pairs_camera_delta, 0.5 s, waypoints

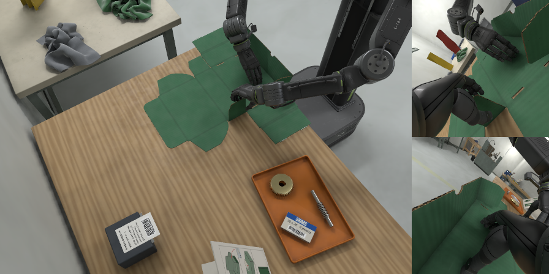R 186 -253 1371, 13 50 86, 48 73 -49, 81, tips 13 -11 103, 17 89 104, 3 90 106, -11 90 102, -24 88 86. L 136 -123 1246, -19 51 84, 52 78 -35, 35, tips 12 -16 105, 18 -63 105, 3 -63 105, -10 -64 102, -23 -66 92. Base. Camera 1872, -6 -49 -87

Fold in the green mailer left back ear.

R: position x=+1 y=+4 z=+10 rotation rx=+1.7 ry=-0.2 rz=+0.0 thumb thumb_x=+0 thumb_y=+1 thumb_z=+1 index index_x=+0 index_y=-1 index_z=+0 middle middle_x=-1 middle_y=+1 middle_z=+2 ring ring_x=+0 ring_y=+0 ring_z=+0 little little_x=+0 little_y=+0 little_z=+0 | L: position x=-15 y=+10 z=-4 rotation rx=+0.1 ry=+0.0 rz=+0.0 grip=-10 thumb thumb_x=+0 thumb_y=-6 thumb_z=+0 index index_x=+0 index_y=+5 index_z=+0 middle middle_x=+0 middle_y=+5 middle_z=+0 ring ring_x=+0 ring_y=+5 ring_z=+0 little little_x=+0 little_y=+5 little_z=+0 | base forward=+0 left=+0 turn_left=+0.0
